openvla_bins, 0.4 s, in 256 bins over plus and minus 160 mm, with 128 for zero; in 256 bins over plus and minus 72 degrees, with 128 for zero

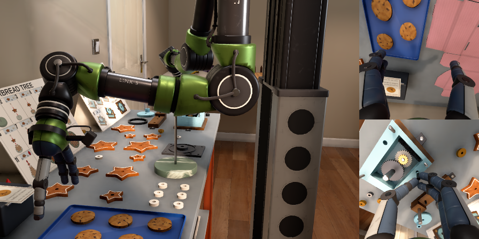R 0 -64 1686, -4 99 16, -75 8 -65, 0, tips 0 -9 145, 12 8 147, -12 3 145. L -244 145 714, -1 97 25, -8 25 -97, 126, tips 0 75 145, 12 -74 147, -12 -74 147. Base. Camera 1302, 1 -97 -25

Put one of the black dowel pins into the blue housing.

128 130 128 128 128 128 0 128 128 128 128 128 128 128 128 128 128 128 128 128 128 128 255 128 128 128 128 128 128 128 128 128 128 128 128
